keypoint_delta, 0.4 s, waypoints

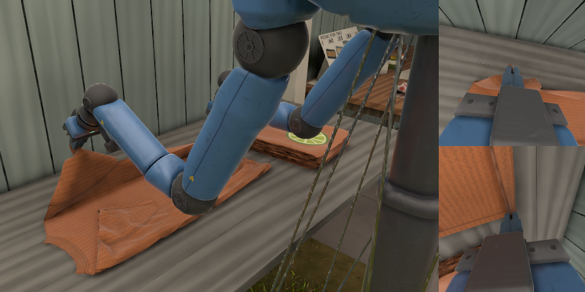R -15 594 1360, -22 95 21, -69 -30 66, 5. L -386 469 1016, -50 72 48, 69 0 72, 4. Base. Camera 652, 0 42 91, 100 0 0

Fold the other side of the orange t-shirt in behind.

R501499499497500504503502498 L500500500503500503497500497 B500500500
